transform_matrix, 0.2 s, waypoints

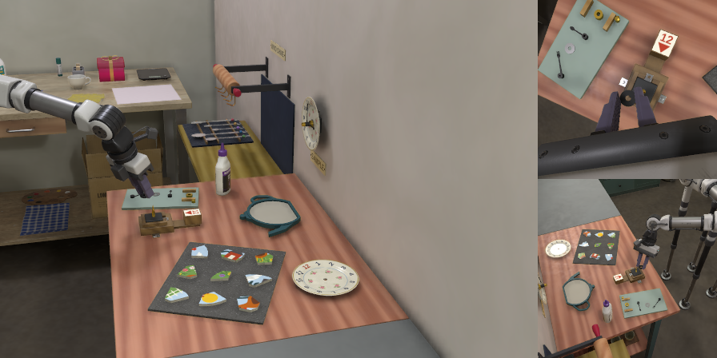R 615 245 98, 33 23 -91, 58 -81 0, 22. Base. Camera 549 -1207 744, 24 89 -39, 97 -26 1
matrix: 0.742 0.582 0.332 0.615 0.534 -0.813 0.233 0.245 0.405 0.004 -0.914 0.098; gripper: 0.022
base: 0.000 0.000 0.000

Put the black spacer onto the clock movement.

matrix: 0.755 0.564 0.335 0.606 0.519 -0.826 0.221 0.214 0.401 0.007 -0.916 0.096; gripper: 0.020
